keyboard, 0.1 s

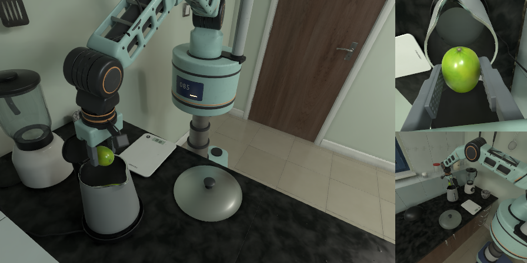R -199 403 405, -12 99 7, -50 0 -87, 42. Camera 662, 5 60 80, 100 -8 0

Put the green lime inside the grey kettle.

> a3 f17 w3 x13
